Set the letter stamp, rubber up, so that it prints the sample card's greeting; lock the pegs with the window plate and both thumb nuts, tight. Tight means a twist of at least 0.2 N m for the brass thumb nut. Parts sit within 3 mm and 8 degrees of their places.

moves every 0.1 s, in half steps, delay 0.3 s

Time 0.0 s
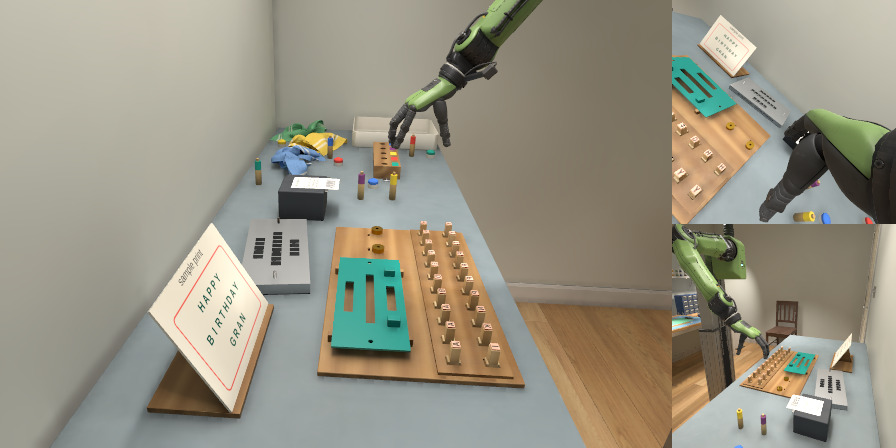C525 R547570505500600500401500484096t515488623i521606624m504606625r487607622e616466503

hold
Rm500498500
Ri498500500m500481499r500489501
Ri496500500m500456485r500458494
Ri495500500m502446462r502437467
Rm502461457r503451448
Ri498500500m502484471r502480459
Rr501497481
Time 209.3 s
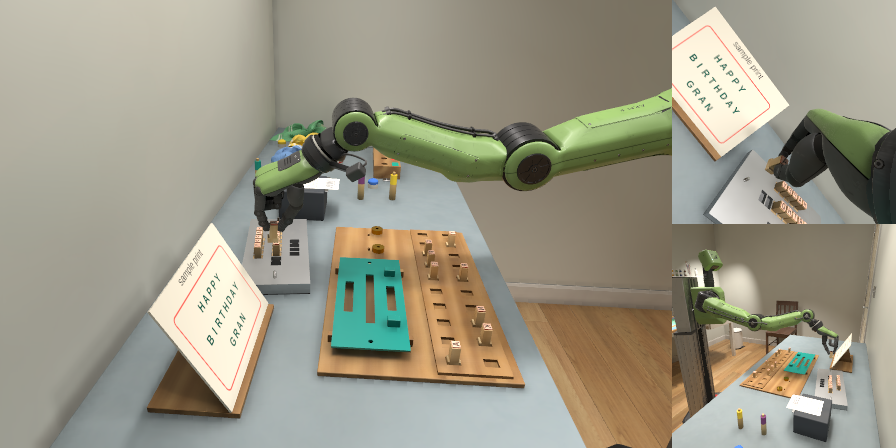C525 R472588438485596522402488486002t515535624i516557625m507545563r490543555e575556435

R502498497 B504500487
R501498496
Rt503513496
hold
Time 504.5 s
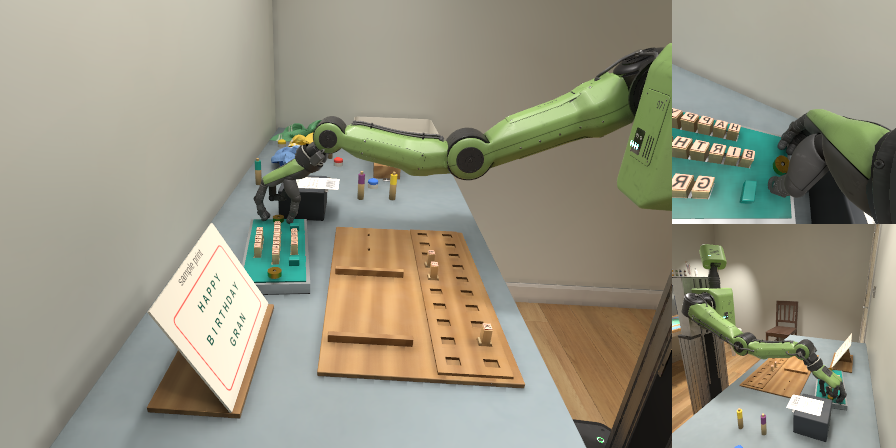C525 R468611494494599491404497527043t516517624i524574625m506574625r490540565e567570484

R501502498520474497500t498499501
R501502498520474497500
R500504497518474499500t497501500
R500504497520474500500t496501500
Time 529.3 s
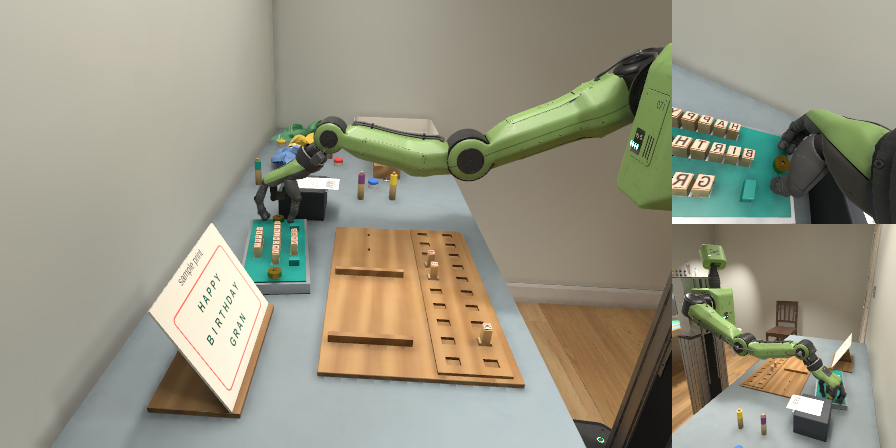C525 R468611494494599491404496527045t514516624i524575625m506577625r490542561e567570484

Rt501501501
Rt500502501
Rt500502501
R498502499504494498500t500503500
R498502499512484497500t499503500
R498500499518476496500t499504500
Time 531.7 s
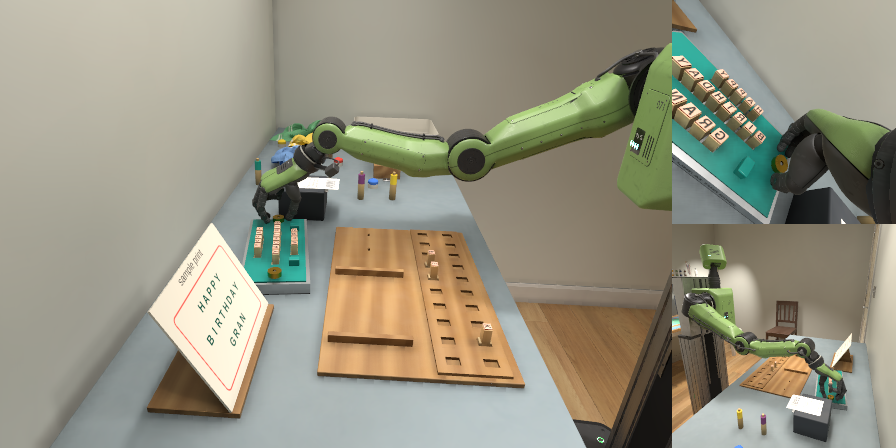C525 R468611494493598520401496486032t515522624i524569626m506569625r490540566e567570482

Rt500504500i500493499m500495500
Rt500499500i500494500m500495500
Rt501506499i499498500m500497499
Rt502520495i498492497m499492496r500500498
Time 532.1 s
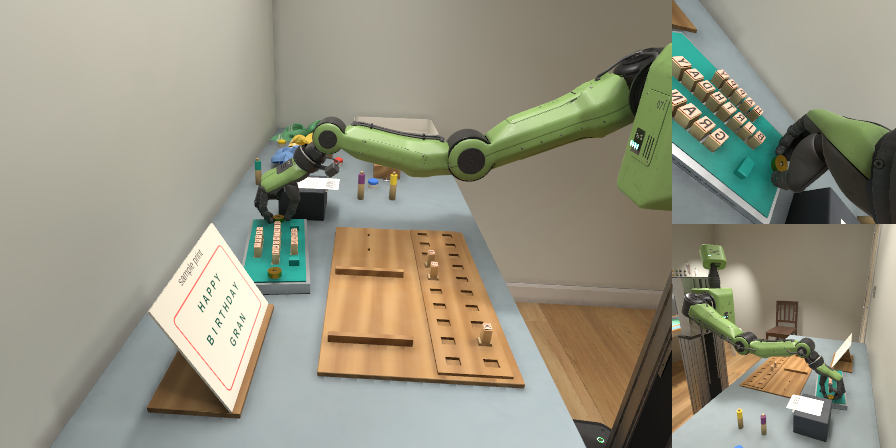C525 R468611493493598520401496486022t515526624i524562625m506563626r490540566e567570482

Rt503532488i497487494m499486492r500500497
Rt504534486i497484493m499485492r500500497
Rt503535486i497482493m499483492r500500497
R499502502496506499500t503534486r500500497
R498502503487516497500r500500497
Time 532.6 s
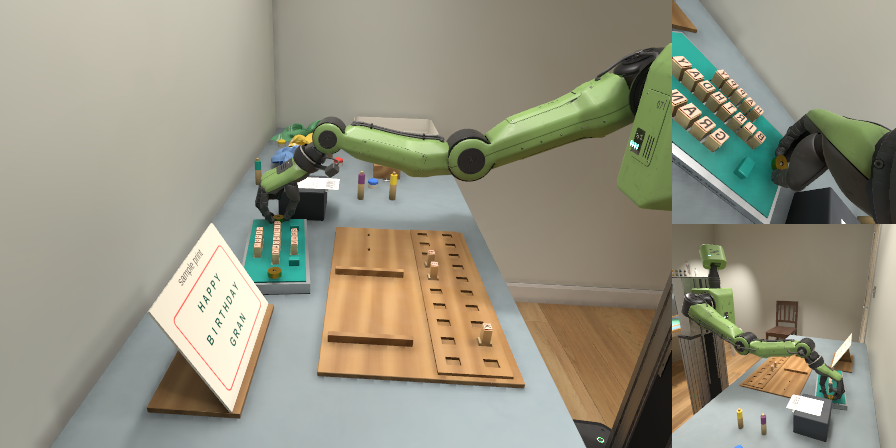C525 R468611493494598520401496486018t515528624i523560625m506560625r490540564e567570482

R499502504481524498500r500500497
R499502504480528500500
R499502504479530501500t505531488i498485494m501486493r500501498
R499502504479528501500t507534485i497484493m501484492r500501498
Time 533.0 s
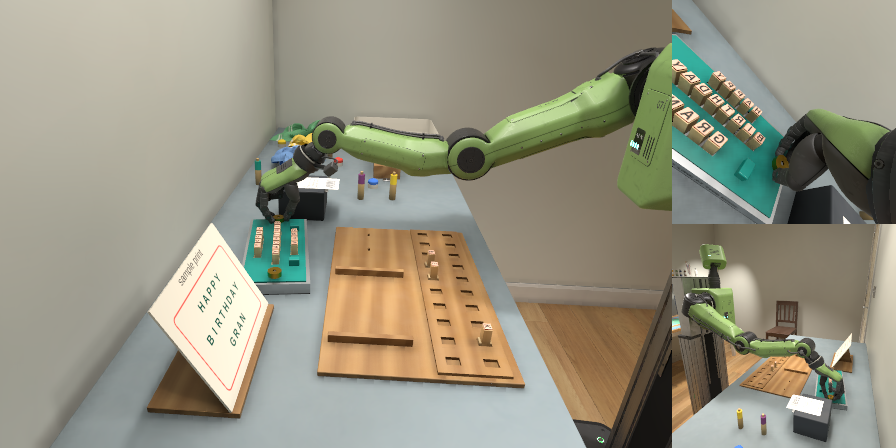C525 R468611493495599516400497492016t514528624i523560625m504560625r490540560e566569482

R499502504480528503500
R500502503479528504500r500501499
R500502503484522505500t510534486
R499502502492512501500
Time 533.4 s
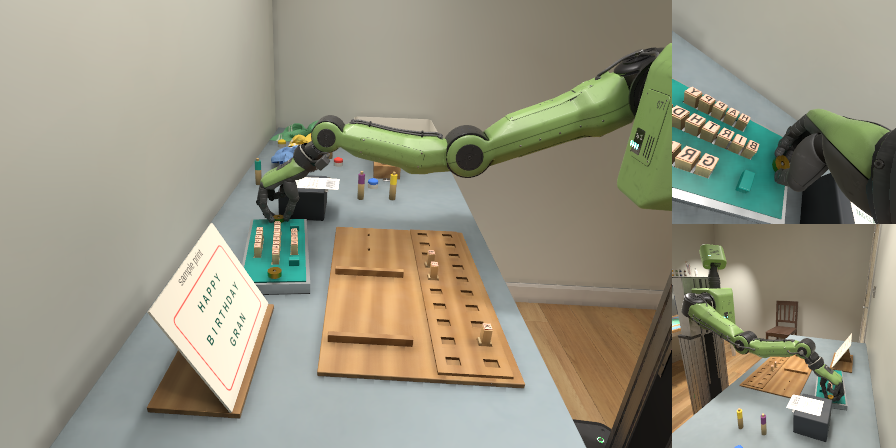C525 R468611493497600501401496512016t511529624i524559625m506561625r490541557e566568483

R499502502497504500500t513533486m499481491r499501499
hold
hold
Rt514534486
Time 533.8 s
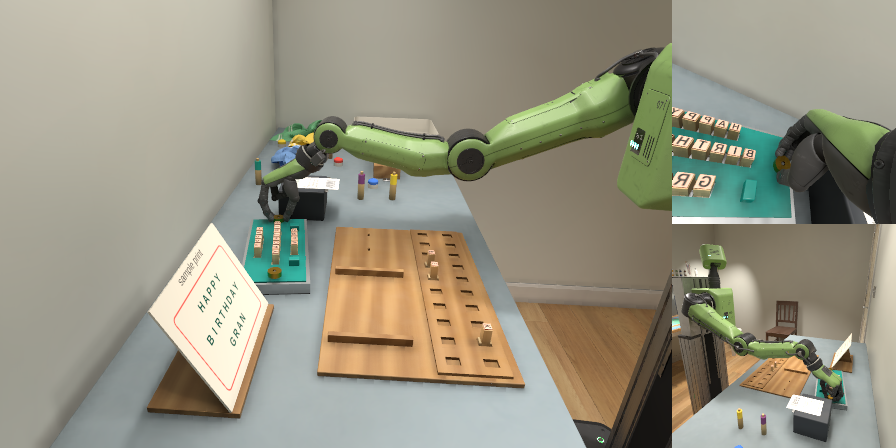C525 R468611493494599491404496527016t508529623i523559625m507562625r490542556e567570484

hold
Rt514535485
hold
Rt515535485m495481490
hold
Rt509519495i499492497m498490496
Rt499500500i501500500m503499500
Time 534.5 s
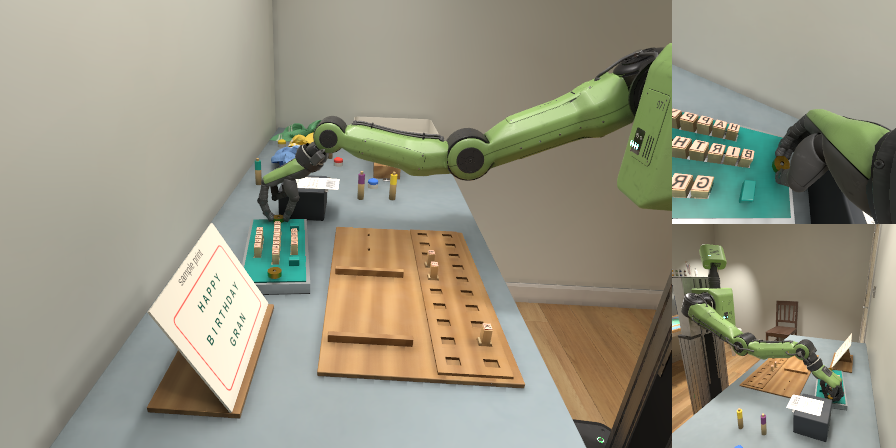C525 R468611494494599491404496528017t510528624i523559625m510561625r489543555e567570484

Rt500498500i500502500m504501500
Rt500498500i499503500m502502500
Rt501497500i499504500m502503500
Rt503493500i500509500m500508500r500499503
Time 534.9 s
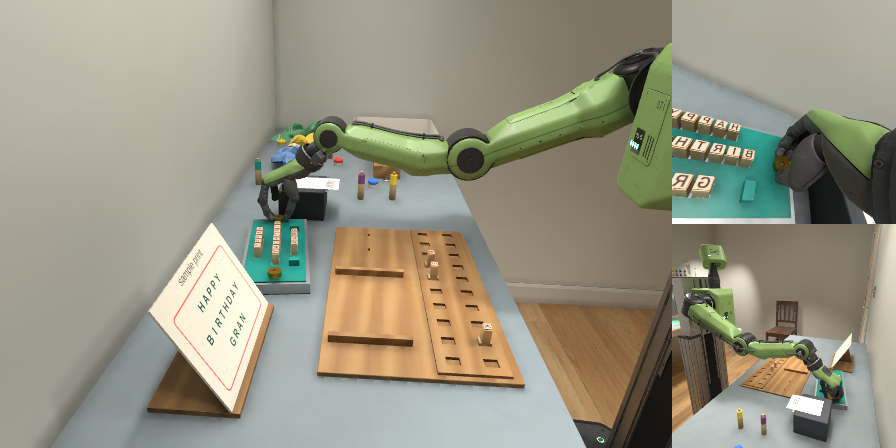C525 R468611494494599491404496527018t510528624i524559625m508562625r489543555e567570484

Rt505490500i500512500m499513499r501498506
Rt506490500i500509500m499508499r501497507
Rt505493500m497503500r500499506
Rt504496501r500500504
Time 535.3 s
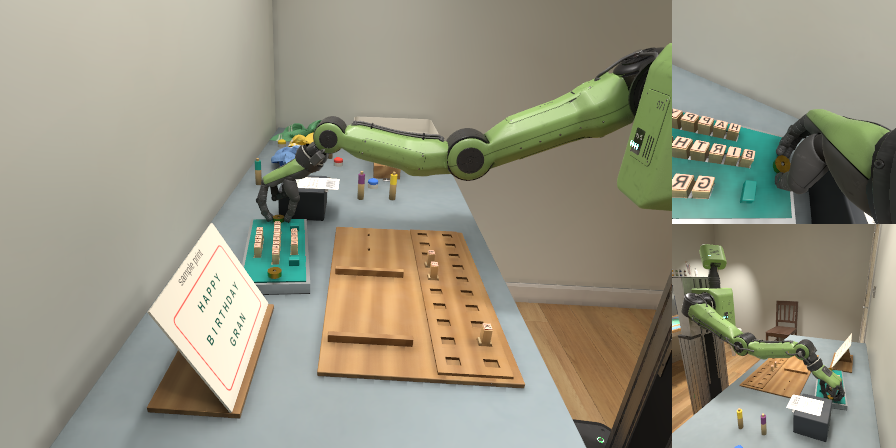C525 R468611494494599491404496528027t510524624i523565625m510567625r489543556e567570484

Rt503498501r500500503
Rt501500501
hold
Rt500501500
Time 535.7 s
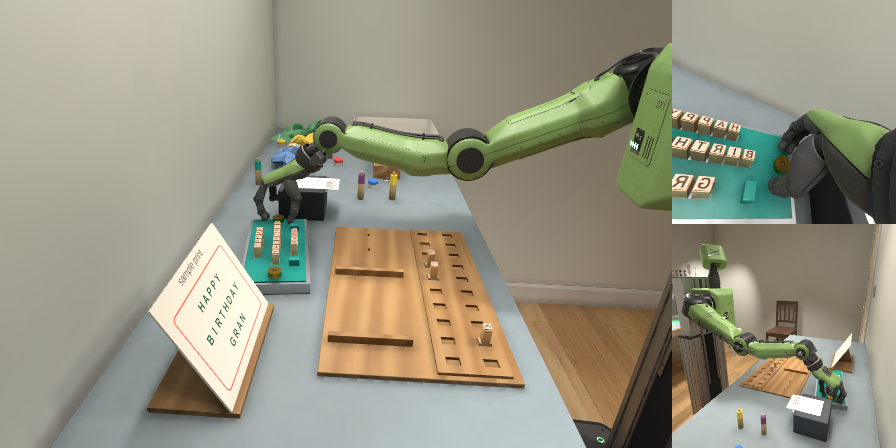C525 R468611494494599491404496528044t516515624i523574625m507575625r490540564e567570484

Rt500502500
R500502500506494499500t499502500
R500504500512484497500t499503500
R500504500518476496500t498503500
R498504499521472496500t498503500
R498504499521472499500
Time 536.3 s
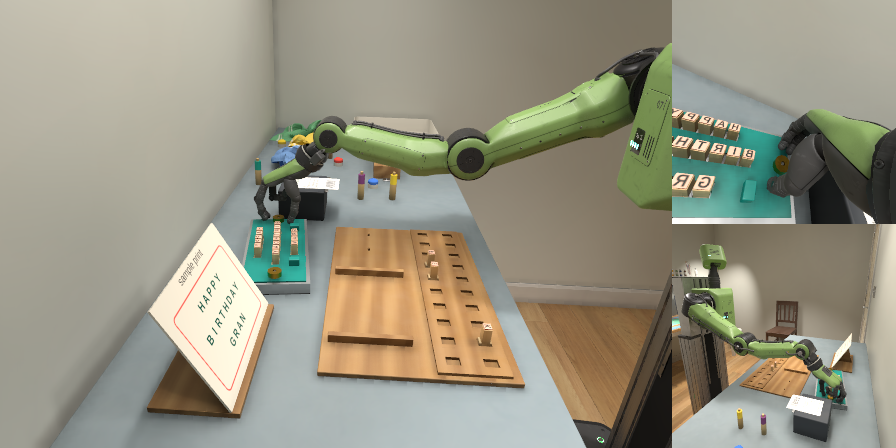C525 R468611494494600492404496526043t517516625i523574625m507574625r490540566e567570484

R500504497521472499500t497502500
R501506498523472500500
R501506498522472501500
R501506498519478502500t497500499
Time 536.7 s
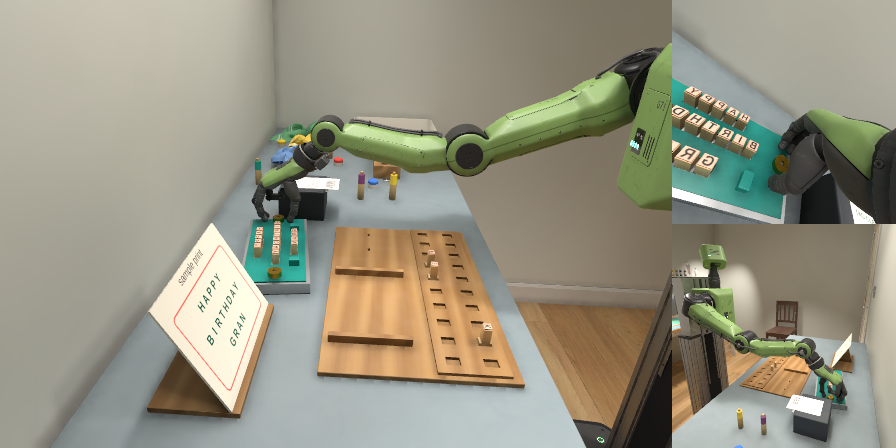C525 R468611494497600505400497507041t517519625i523574625m507574625r490540566e566568483

R500506500510488500500
Rt497499500
hold
Rt500499500
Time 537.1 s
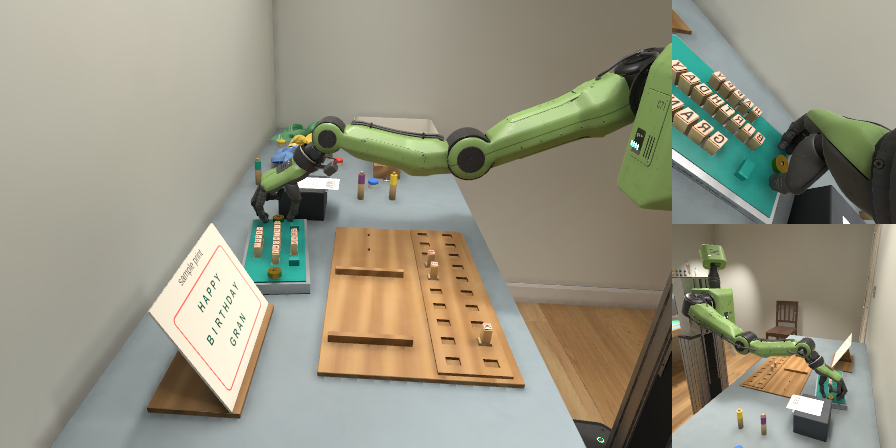C525 R468611493494598518401497488039t516520624i523574625m507574625r490540566e567569482

Rt500499500
hold
Rt501499500i500502500m500495500
hold
Rm500495500
Rm500495500
hold
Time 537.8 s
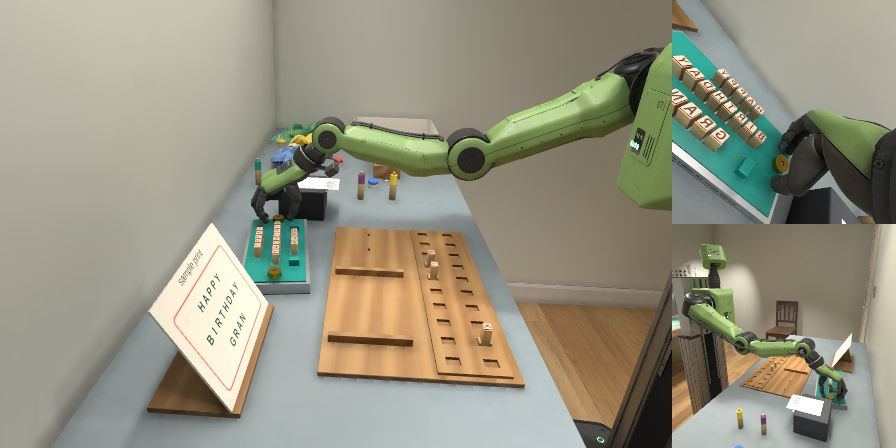C525 R468611493494598520401497486039t513520624i523573625m507573625r490540566e567569482

Rm500495500
Rm500495500
Rm500495500
Rm500498500
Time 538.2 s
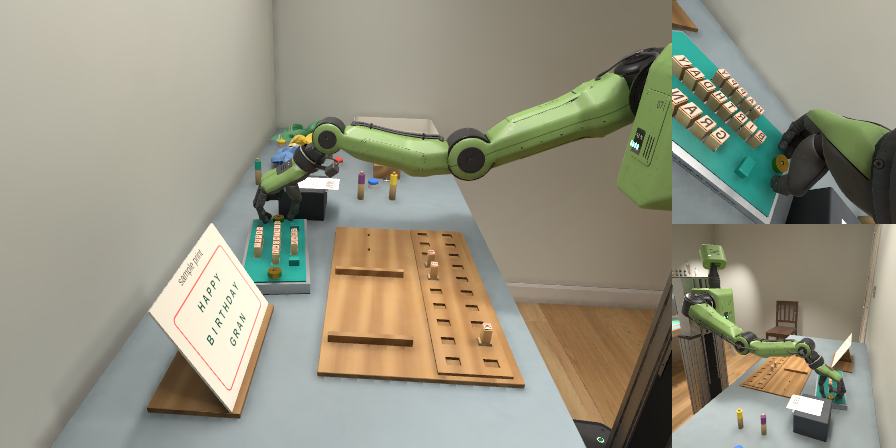C525 R468611493494598520401497486035t513520624i523574625m507566625r490540566e567569482

Rt502507499i500498500m499497498r500500499
Rr500500498
hold
R502504501496506499500t501505500i500497500m500496499r500501498
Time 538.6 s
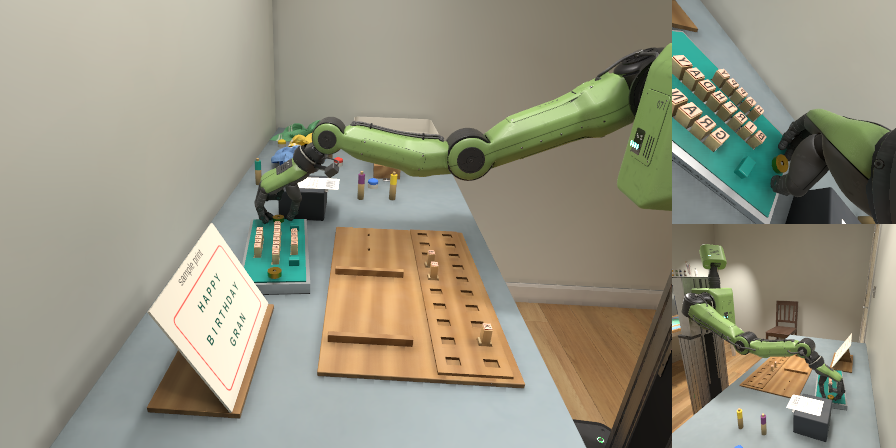C525 R468611493494598520401497486034t513519624i523574625m507563626r490540566e567569482

R500504503486516499500t501505500i500496500r500501498
R499504504481526498500t501507499i500495500m500495499
R499504504478528499500t502508499i500495500m500493498r500500499
R499504504479528501500t502510498i500496499m500492497r500500499
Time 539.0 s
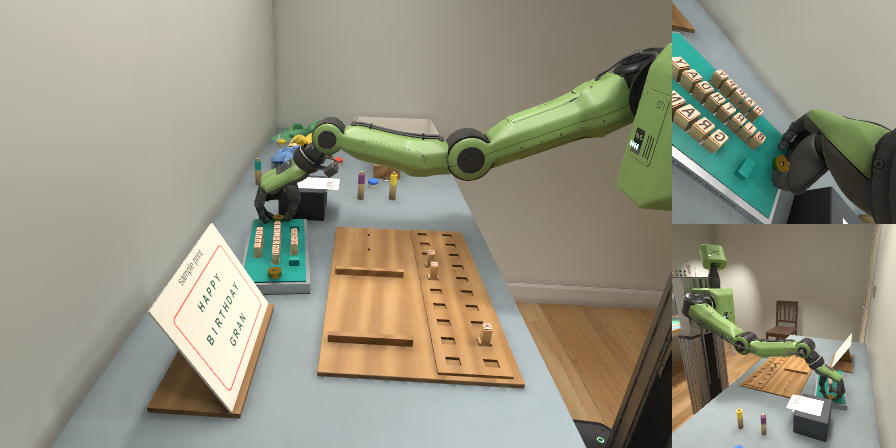C525 R468611493494598518401496489026t515526623i523573625m506562625r490541563e567569482

R500504503479528501500t503511498i500496499m500491497
R500504503478530503500t503513497i500496499m499490497r500500499
R499506502478530503500t504514497r500500499
R500506500482522504500t505515497i499497500m499488496r500500499
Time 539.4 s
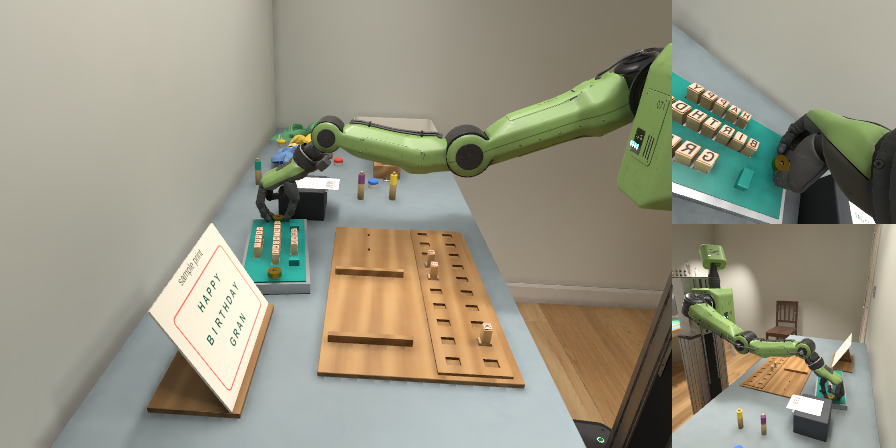C525 R468611494496600504401496509021t513527623i523566624m506561625r490541562e566568483

R500506500492512501500t506517495i499497499r500501499
R500506497497504500500t507518495m500487495r500501499
R500506497t507519494i500497499m500486494
Rt508520494r500500499
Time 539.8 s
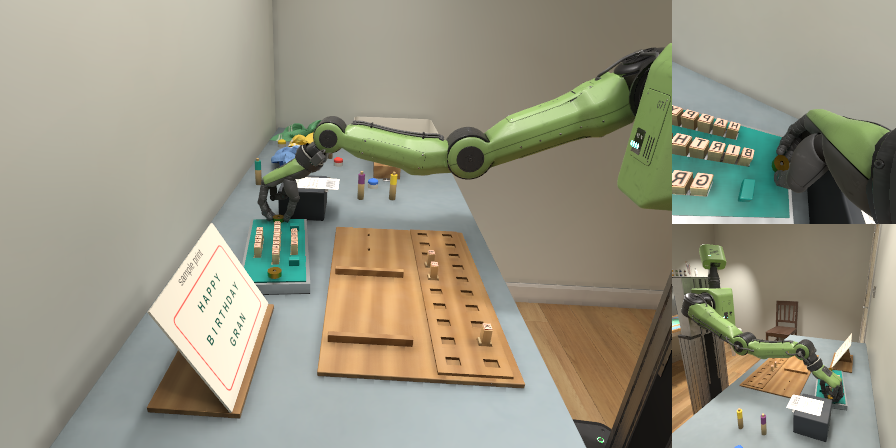C525 R468611494494599492404496527019t512528624i523563624m506560626r490541561e567569484

Rt508521493i500496499m499485493
Rt507522493r500500499
Rt507523493i499495499m498484493r500500499
Rt508524492
Rt508526491i499494498m499484492r500500499
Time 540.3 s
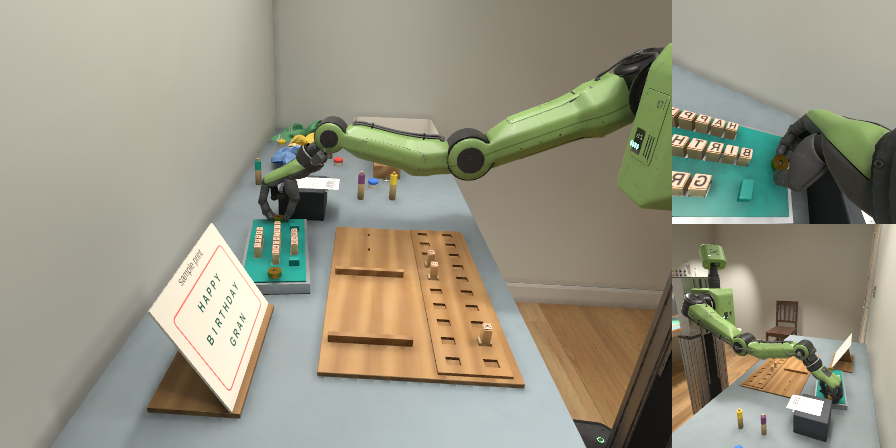C525 R468611494493599491404496528018t513528624i523562623m507560625r490542559e567570484

hold
Rt504514496i499497499m500492497
Rt499500500i499500500m499500500r500500501
Rt499499500i500502500m499501500
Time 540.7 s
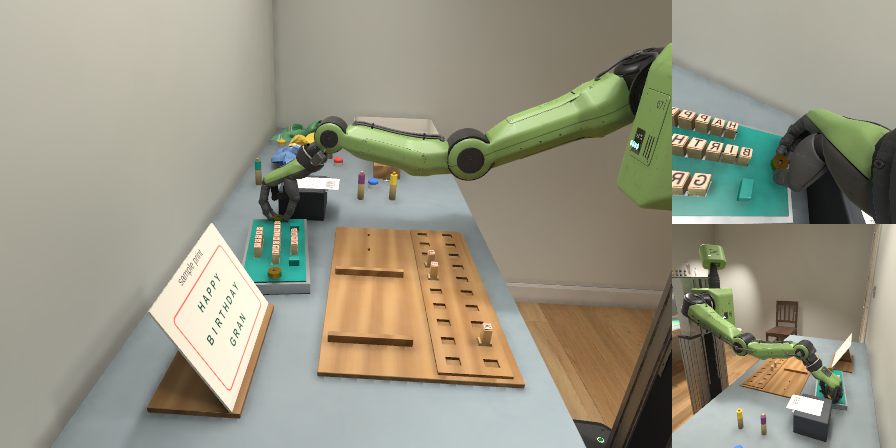C525 R468611495493599491404496528017t514528624i523562624m506558625r490542558e567570484

Rt500498500i500503500m499503500
Rt501497500i500504500m499504500
Rt502492500i500509501m500512500r500499502
Rt503490501m501516500r500499504
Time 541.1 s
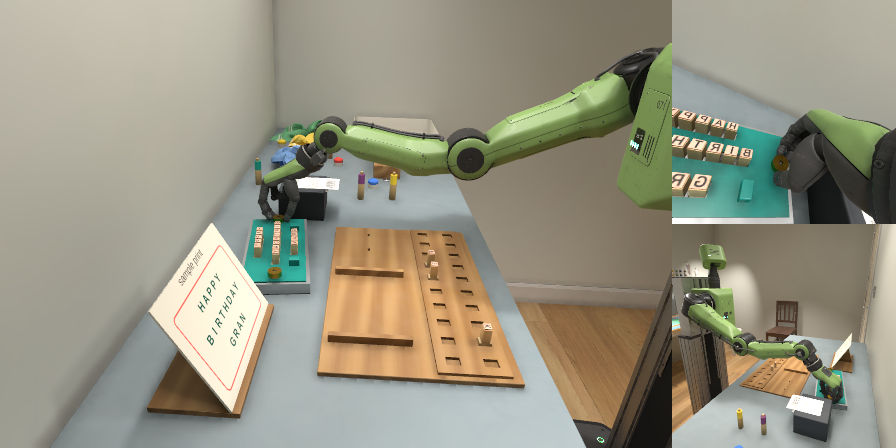C525 R468611494493599491404496528020t512526624i523563624m506560625r490542559e567570484

Rt503491501i501505501m501515500r500499505
Rt503492501i501502501m501505500r500499504
Rt503494501m500499500r500500503
Rm500496500r500500502
